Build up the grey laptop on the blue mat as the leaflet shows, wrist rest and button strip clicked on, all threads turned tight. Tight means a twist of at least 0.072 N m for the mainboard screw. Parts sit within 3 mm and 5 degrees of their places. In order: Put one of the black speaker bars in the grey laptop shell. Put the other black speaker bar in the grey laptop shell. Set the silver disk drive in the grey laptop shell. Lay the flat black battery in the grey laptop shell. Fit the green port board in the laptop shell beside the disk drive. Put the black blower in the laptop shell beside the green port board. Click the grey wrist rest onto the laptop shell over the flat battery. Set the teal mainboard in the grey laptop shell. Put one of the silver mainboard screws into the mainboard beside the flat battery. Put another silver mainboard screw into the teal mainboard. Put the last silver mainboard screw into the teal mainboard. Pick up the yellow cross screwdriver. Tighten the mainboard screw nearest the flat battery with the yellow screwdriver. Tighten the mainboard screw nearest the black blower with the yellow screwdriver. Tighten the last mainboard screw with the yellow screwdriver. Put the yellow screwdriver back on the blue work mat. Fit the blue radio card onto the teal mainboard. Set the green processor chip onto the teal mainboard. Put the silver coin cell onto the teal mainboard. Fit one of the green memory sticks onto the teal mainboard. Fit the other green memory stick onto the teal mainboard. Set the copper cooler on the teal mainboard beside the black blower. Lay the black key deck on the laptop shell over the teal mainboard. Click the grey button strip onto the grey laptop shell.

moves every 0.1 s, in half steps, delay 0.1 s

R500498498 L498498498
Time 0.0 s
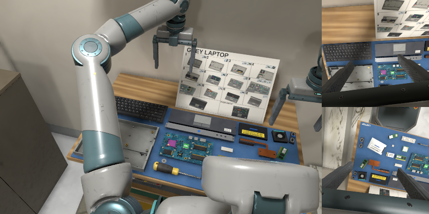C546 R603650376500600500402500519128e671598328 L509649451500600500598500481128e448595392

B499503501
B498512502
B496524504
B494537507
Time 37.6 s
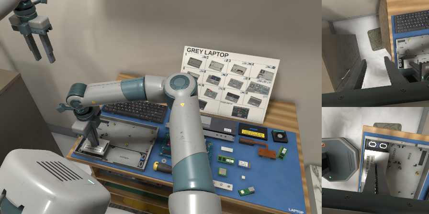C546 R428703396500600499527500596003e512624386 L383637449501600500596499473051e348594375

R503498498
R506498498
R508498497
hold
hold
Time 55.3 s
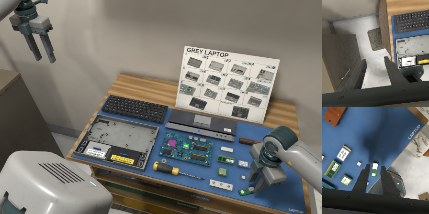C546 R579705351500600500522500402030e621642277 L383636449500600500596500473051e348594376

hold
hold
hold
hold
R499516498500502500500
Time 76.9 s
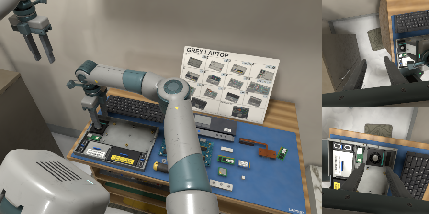C546 R432699425500600500526500596062e509628387 L382637449501600500596499473051e348594375

R643502489e632496487
R646508487
R646508487
R645510486
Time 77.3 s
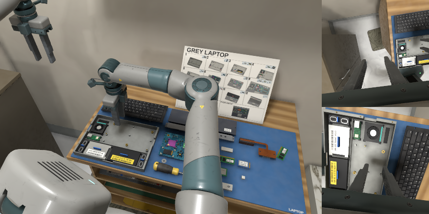C546 R454698424500600501527499596040e530626385 L383637449501600500596499473051e348594375

R646510487
R646512487
R646510487
R646510487
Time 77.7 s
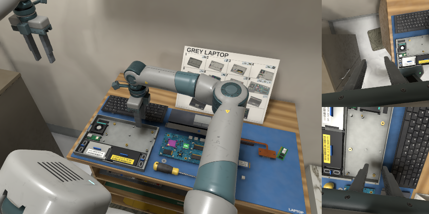C546 R477700423500600501526500596040e551627380 L383637449501600500596499473051e348594375

R646510487e605506445
R646510487
R645510488
R645510488
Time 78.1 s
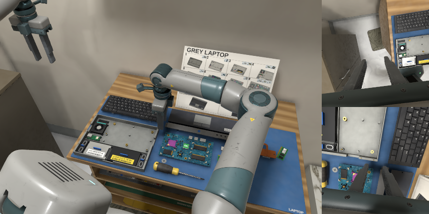C546 R502702421500600500526500596040e573629369 L383637449501600500596499473051e348594375

R645510488
R642510488
R633508489
R607506490
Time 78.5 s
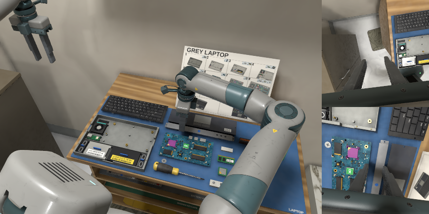C546 R522704420500600500526500596040e584631361 L383637449501600500596499473051e348594375

R579504492
R546502493
R522500497
hold
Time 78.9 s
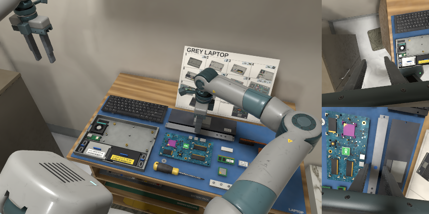C546 R538705419500600500526500596040e592632353 L383636449500600500596499473051e348594375

hold
hold
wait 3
R496498498
hold
